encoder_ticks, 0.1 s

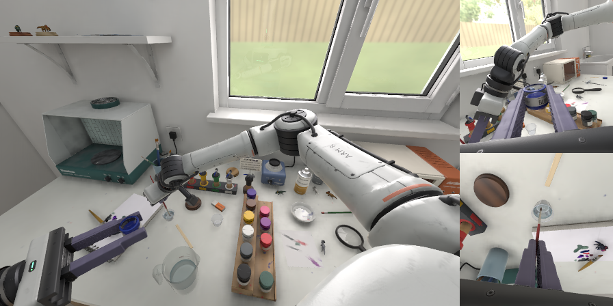R joints 89 27 -109 87 -122 50 -118, 631 -90 97, 54 14 -83, -26 97 -1, 4. L joints 34 41 -45 102 -45 49 -80, 430 -12 252, 0 -100 0, -100 0 0, 36. Torso joints 336. Base. Head -35 34. Camera 143 -51 584, 68 -47 -56, -57 -82 0
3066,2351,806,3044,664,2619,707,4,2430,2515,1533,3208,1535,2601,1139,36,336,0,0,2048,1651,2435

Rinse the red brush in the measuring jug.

3064,2339,808,3025,672,2617,699,0,2430,2515,1533,3209,1535,2601,1139,0,336,0,0,2048,1651,2435
